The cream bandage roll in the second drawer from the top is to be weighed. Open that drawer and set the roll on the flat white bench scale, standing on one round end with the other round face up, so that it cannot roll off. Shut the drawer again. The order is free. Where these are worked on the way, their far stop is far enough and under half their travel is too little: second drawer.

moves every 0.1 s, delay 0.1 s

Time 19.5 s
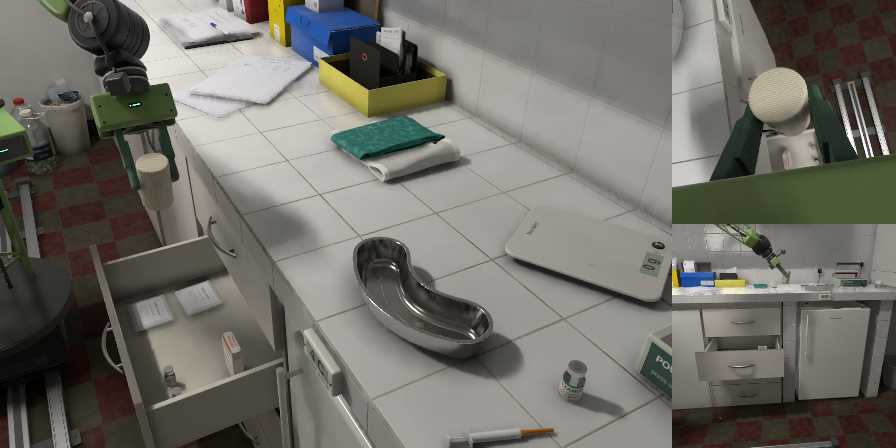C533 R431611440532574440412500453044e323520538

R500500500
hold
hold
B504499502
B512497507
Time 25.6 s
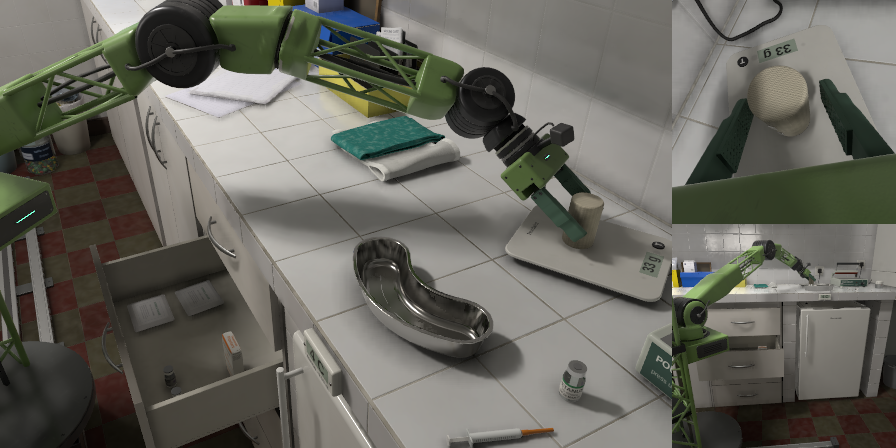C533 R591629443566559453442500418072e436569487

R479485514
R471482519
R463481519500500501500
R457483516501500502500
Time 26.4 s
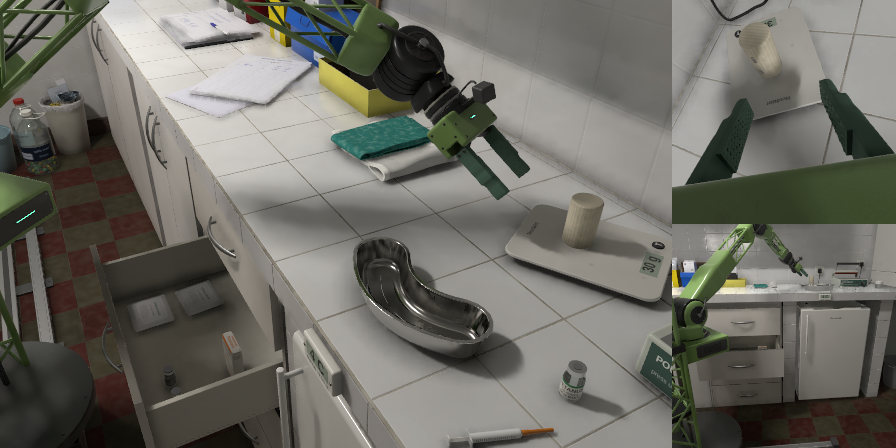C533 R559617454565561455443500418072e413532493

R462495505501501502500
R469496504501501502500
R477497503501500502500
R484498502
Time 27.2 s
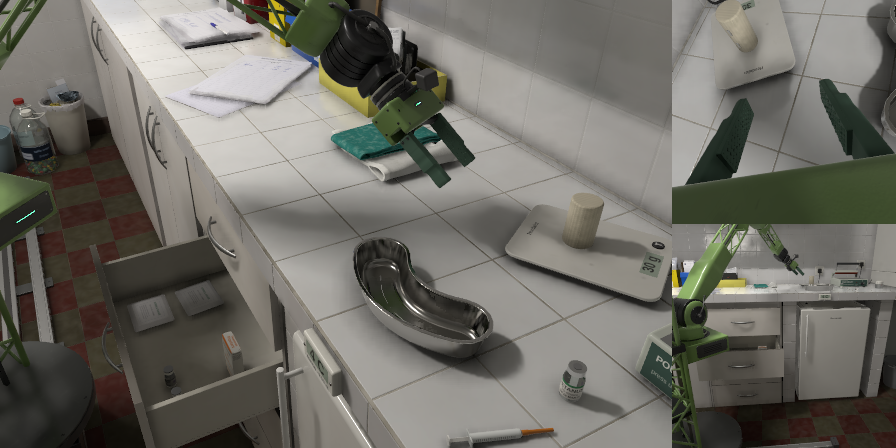C533 R543614456563563455443500418072e401519495

hold
B499501500
B496504497
B489509491
B481515485
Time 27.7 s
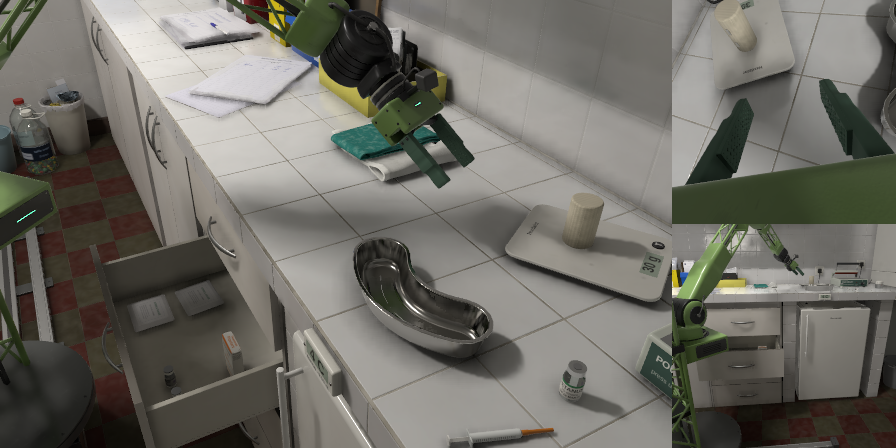C533 R541615455563563455442500419072e400520495

B474523479
B467528473
B459532468
B454535465
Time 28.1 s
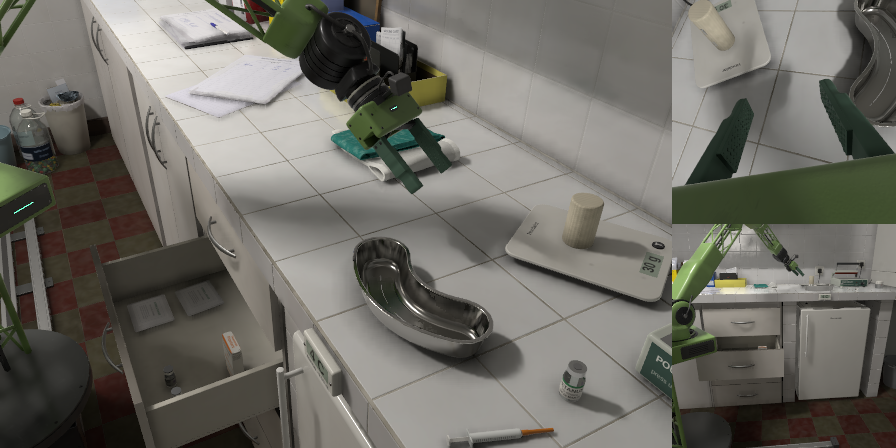C533 R527614450559563450436500424072e390519501

B449537462
B445538460
B442538458
B441535458
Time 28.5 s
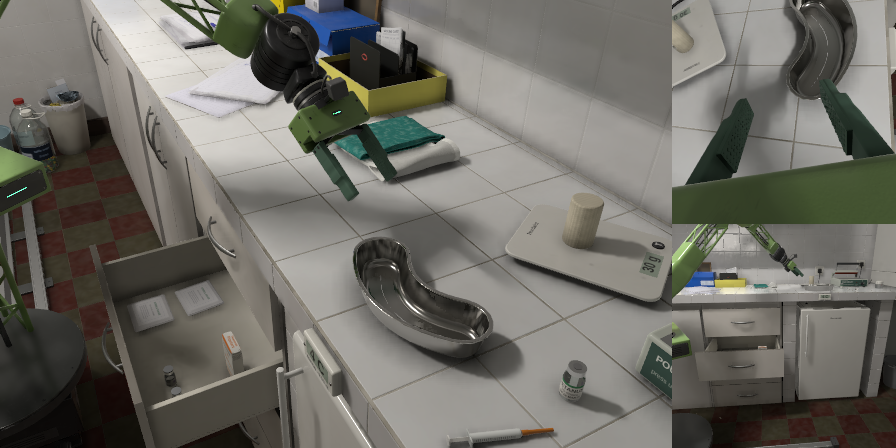C533 R503614444553563444427500432072e372519510

B441532459
B443530460
B446526463
B451521467
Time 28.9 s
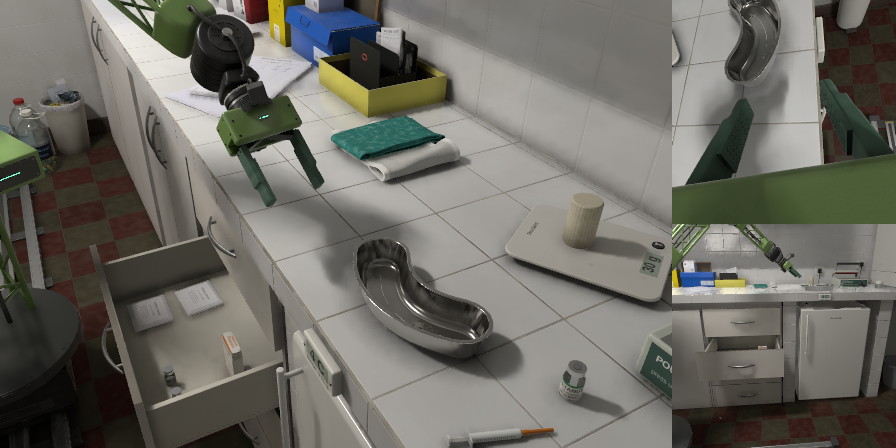C533 R475614439546563438420500441072e353519520

B458518472
B465514477
B473509482
B482506488
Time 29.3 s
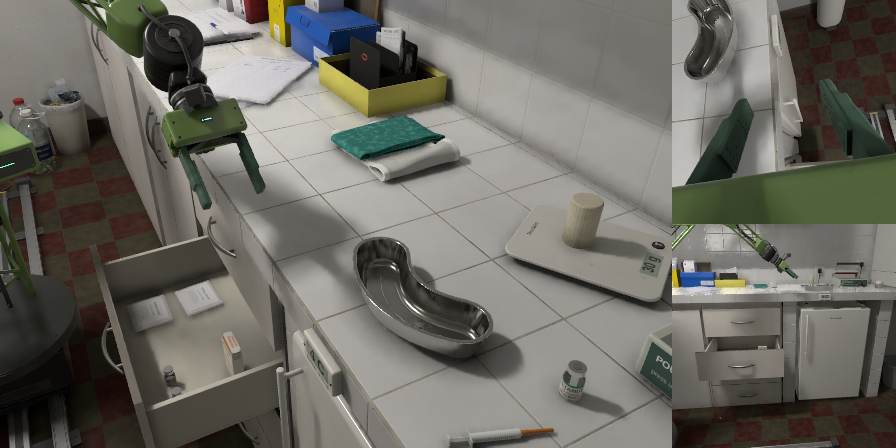C533 R456614436541563434415500447072e340519526

B492503495
hold
hold
hold
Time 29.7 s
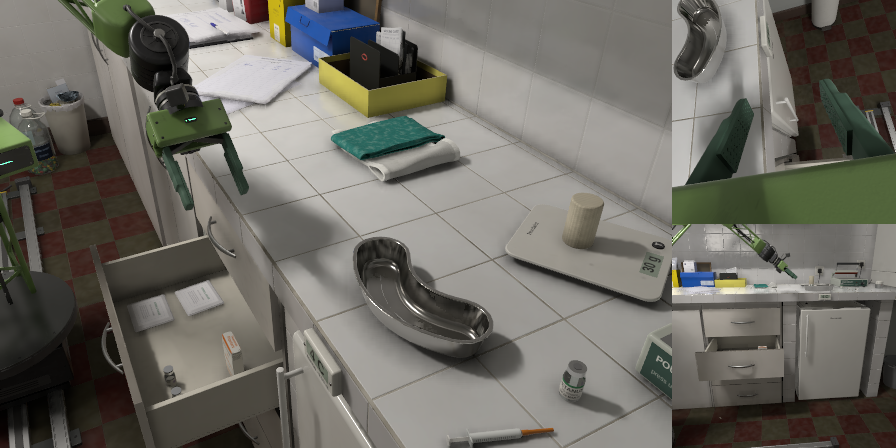C533 R454614436541563434415500448072e339519527

hold
hold
R493509503504500501462
R485519507508500502500
R477526510512500503500
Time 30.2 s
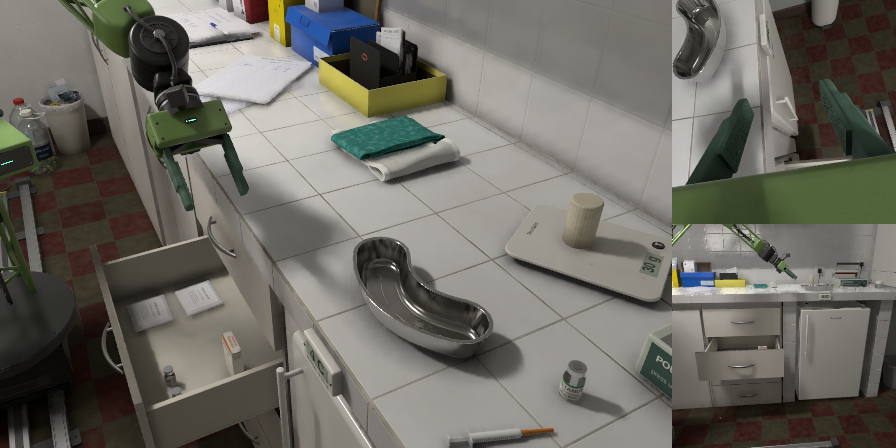C533 R452617437540566437415501448063e338519527

R473531513515500504500
R472533513516499504500
R472534514516499504500
R471534514516500504500
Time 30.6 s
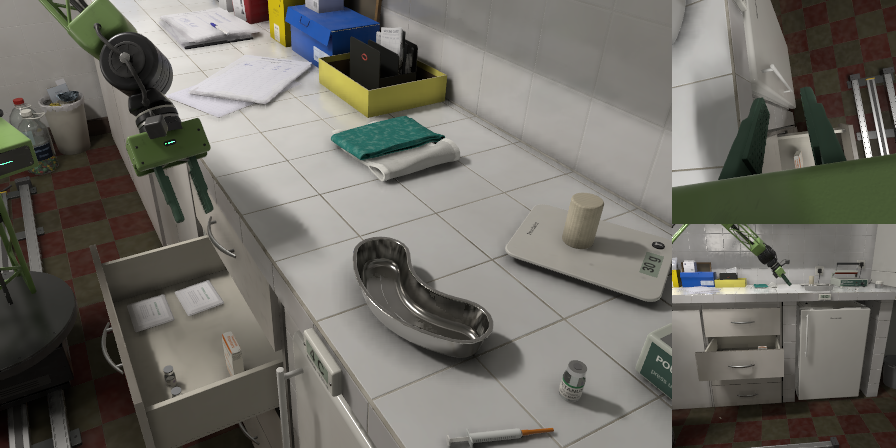C533 R441630442536580452415507448034e334517523

R470535516516500504500
R469536517517499503500
R467538517517499502500
R465541518517499502500
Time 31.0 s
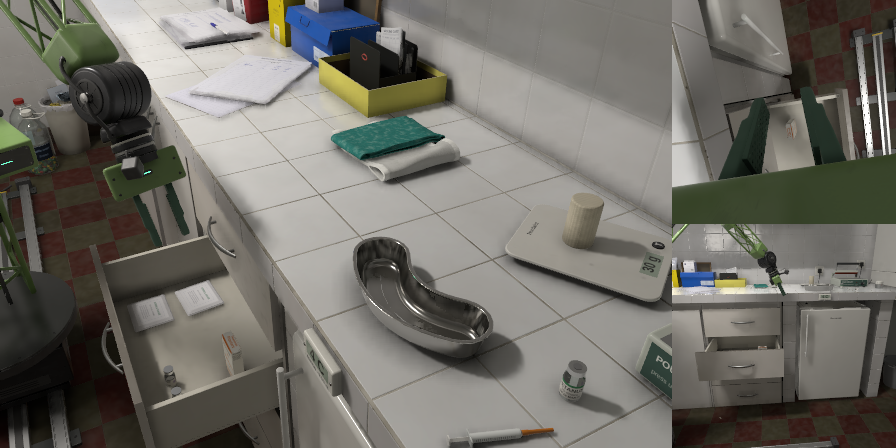C533 R427645449532591472415515450034e331518517

R465542519517499501500
R465542519516499500500
R466541519515498499500
R467542519515498497500
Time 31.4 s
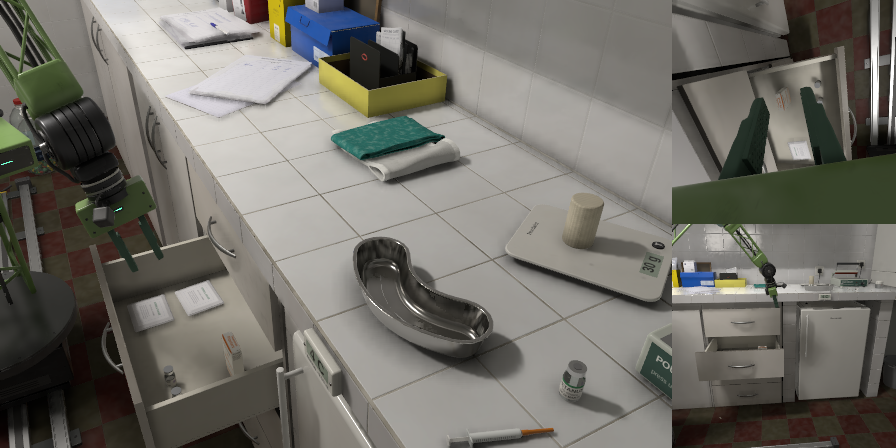C533 R412663456532595494415525453034e329521509

R467541519513499496500
R468540519512499495500
R469539519511498494500
R470539517510498493500
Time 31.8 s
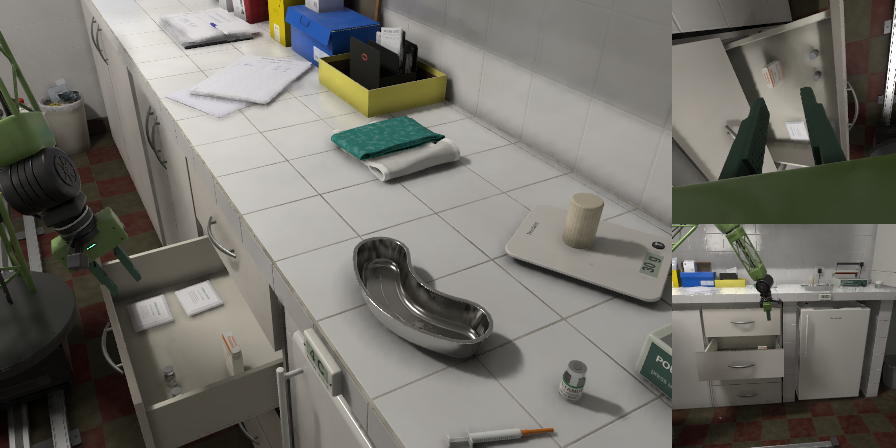C533 R398681464537592513418539458034e327527498

R471538518509499492500
R472538517508499491500
R471538517507499490500
R471539518507499490500
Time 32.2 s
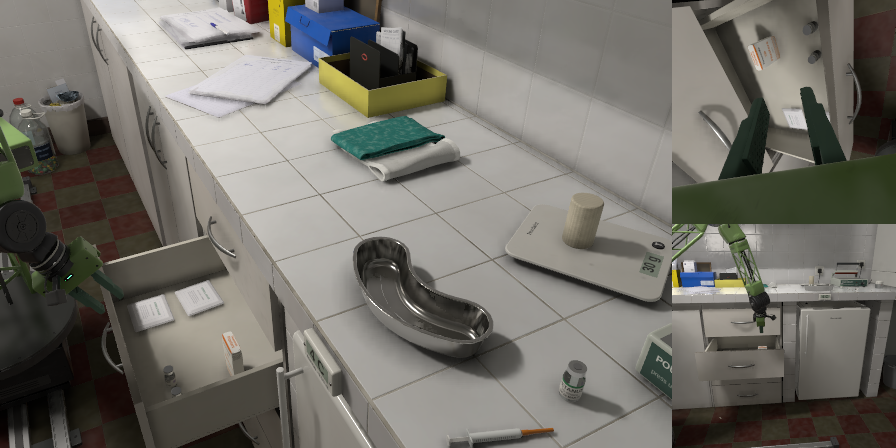C533 R386697472548584524425554462034e326538485

R471539518507499489500
R472539518506499488500
R471539518506500488500
R471539518506500488500
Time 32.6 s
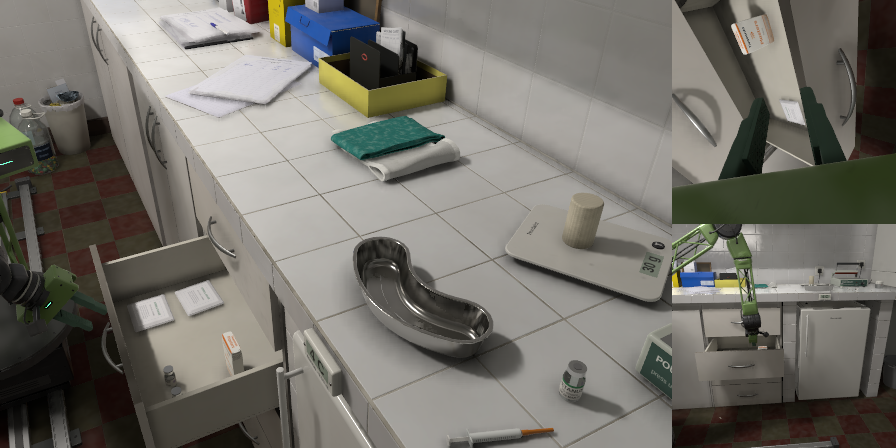C533 R373714479561572532435569467034e325556468

R471539517506499487500
R471539517505499487500
R474538518505500489500
R479536518505500490500
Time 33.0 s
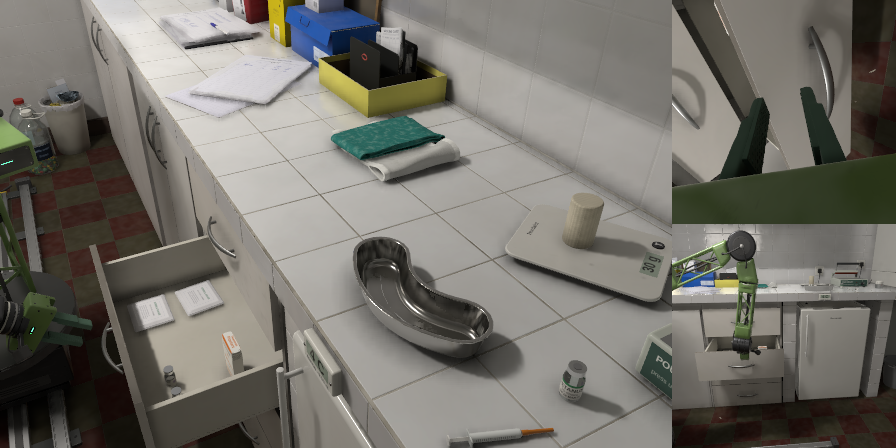C533 R361730486573557538449582473034e321583450

R490533516504499492500
R501529515503499494500
R512525514
R518522512
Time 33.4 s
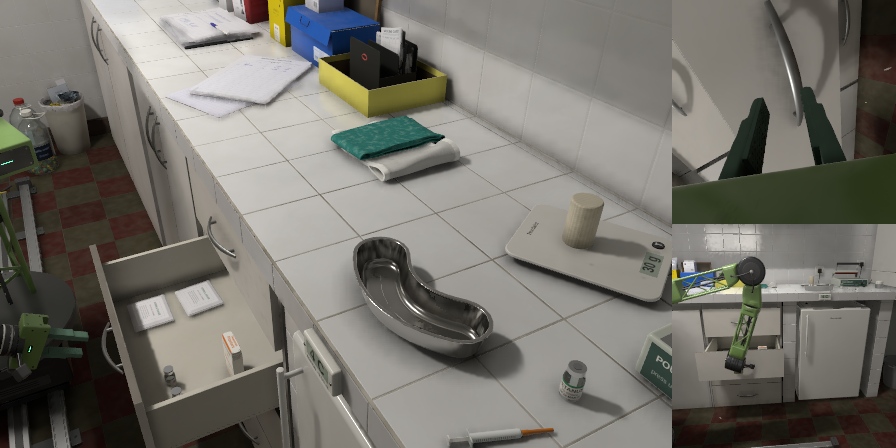C533 R358744493578547541458588478034e324603444

R519516511
R516512509
R513508506
R510507504500500500466
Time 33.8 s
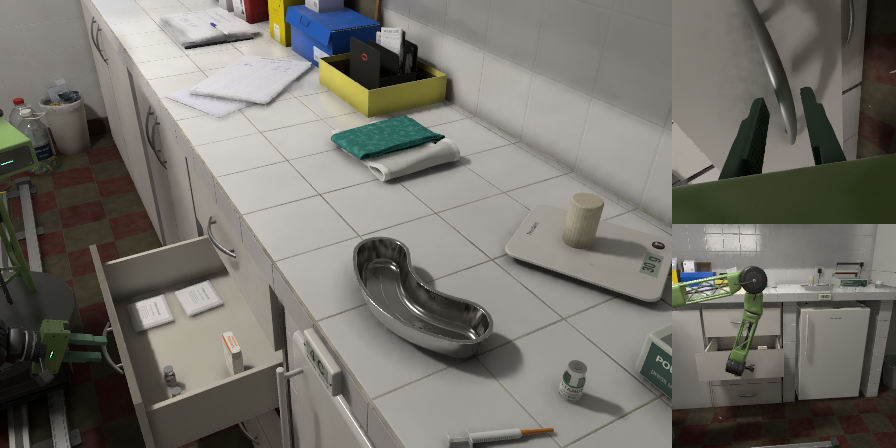C533 R365750497578547542458588478034e333609449

R506504503
hold
hold
R500499500
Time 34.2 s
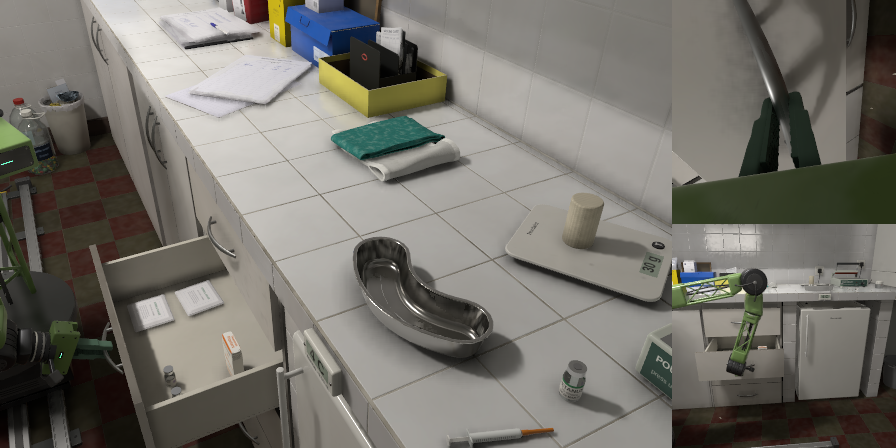C533 R367752499578547542458588478011e335610450

hold
hold
R509499505
R520499510
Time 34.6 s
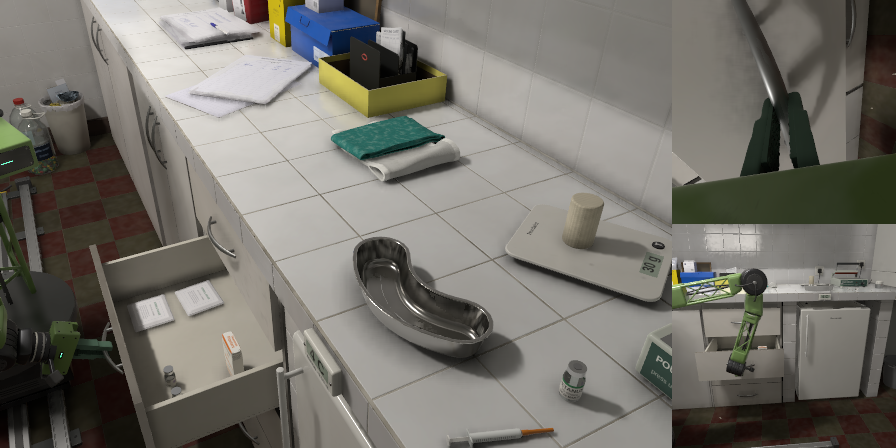C533 R368752499578547542458588478011e336610451

R531499516
R537499519
R540499521
R542499521
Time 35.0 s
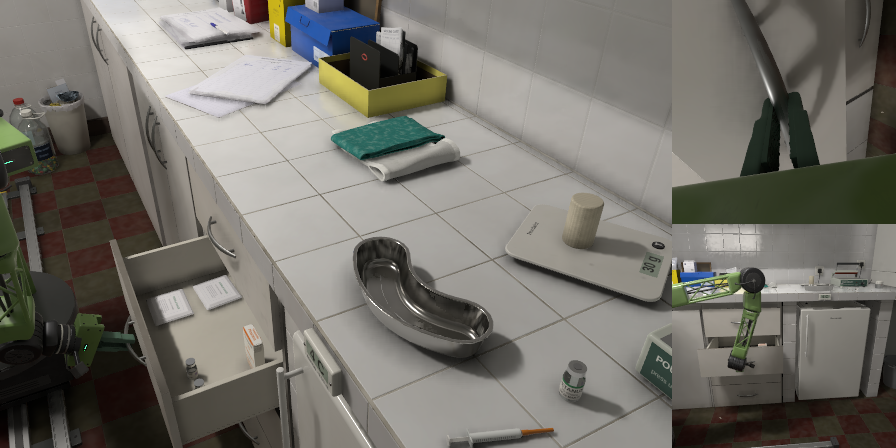C533 R383752507578547541458588478011e350609463

R543499522
R543499522
R542499522
R542499521
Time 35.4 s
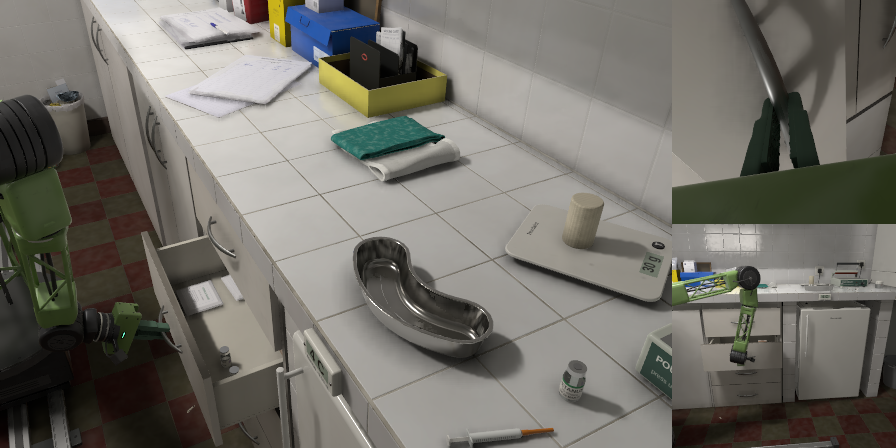C533 R401752516578547541458588478011e365608479

R541499521
R540499520
R536499518
R531499516
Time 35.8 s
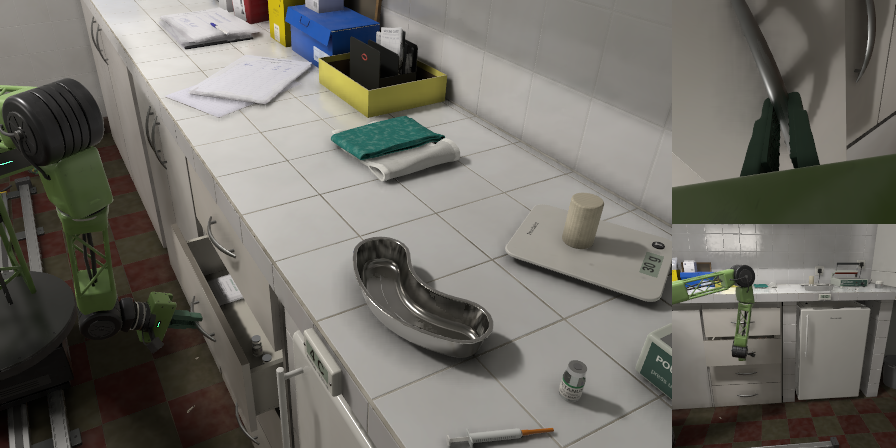C533 R417752525578547541458588478011e375607494

R525499513
R521499510
R516499508
R512499506
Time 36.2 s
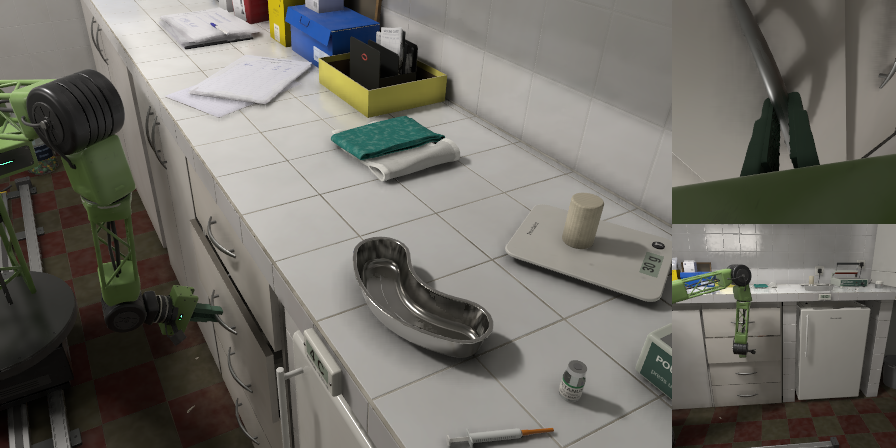C533 R427752530578547541458588478011e380607502

R508499504
R504499502500500500523
R502499501
hold
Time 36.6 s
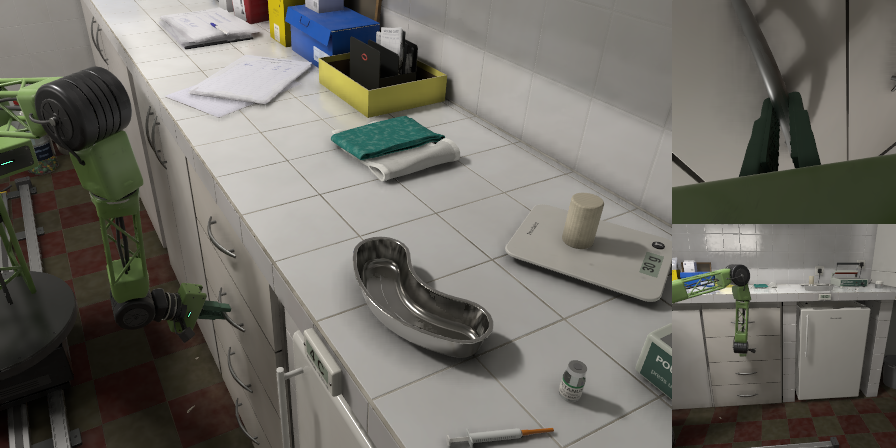C533 R430752531578547541458588479022e382606505

hold
hold
R501501501
hold
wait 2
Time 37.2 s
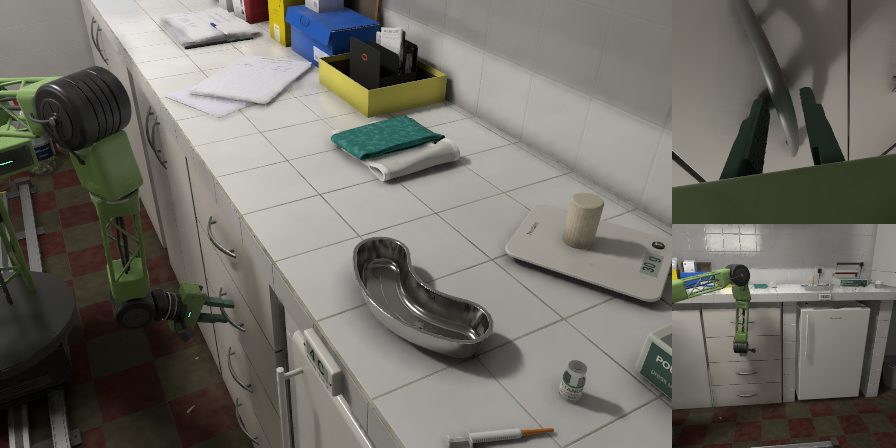C533 R430752531578547541458588479033e381607504

R493496497
R483490492
R472483486
R466481483500500500540
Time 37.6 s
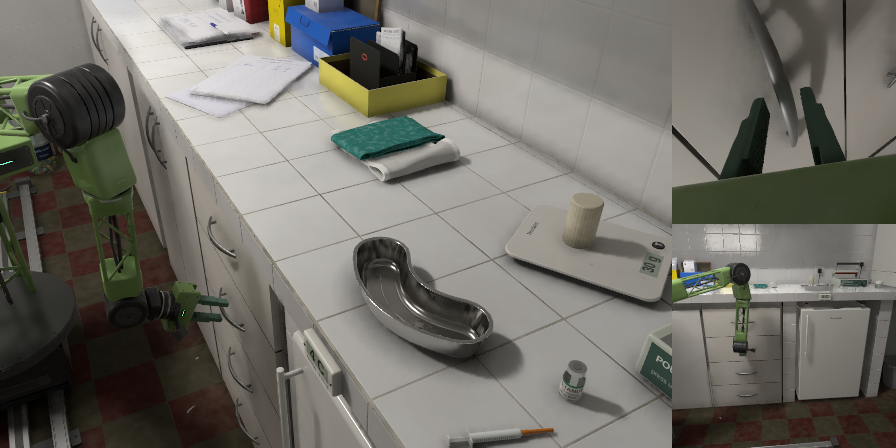C533 R423748528578547541458588478034e378602500

R465480482500500500540
R468480483500500500540
R472483486500499500540
R478487489500499500540
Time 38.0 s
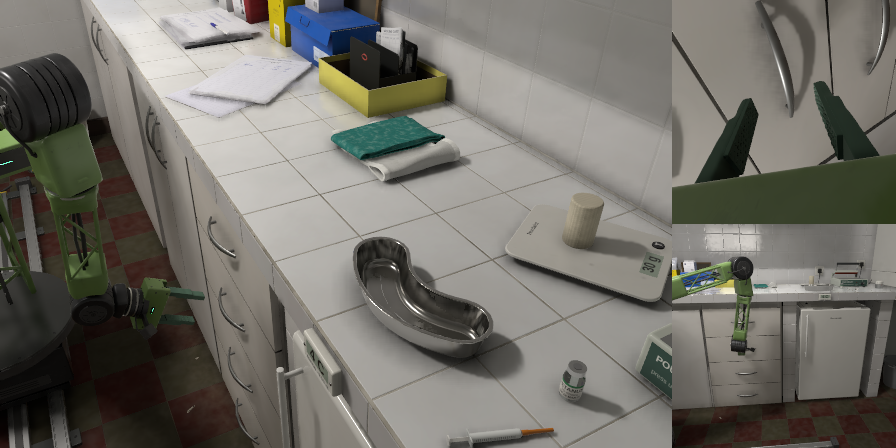C533 R409740521578547541458588478075e368595489

R484491492500500500529
R490494495500500500500
R495498497
hold
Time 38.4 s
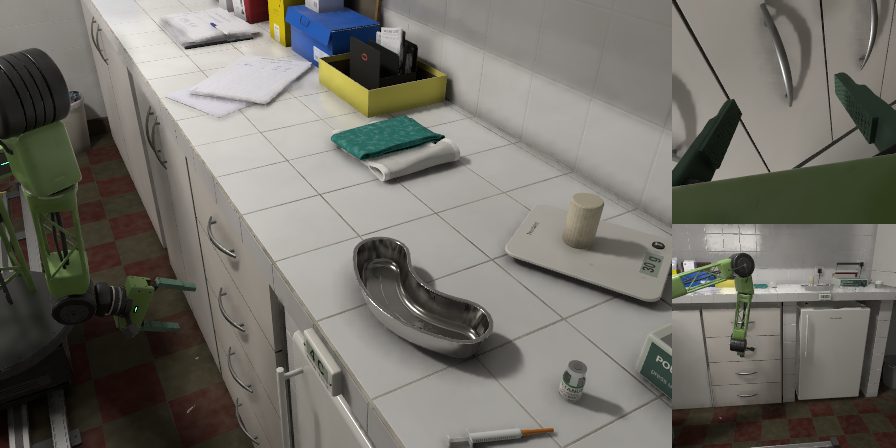C533 R405737518578547541459588478104e364592485

hold
R500500501
hold
hold
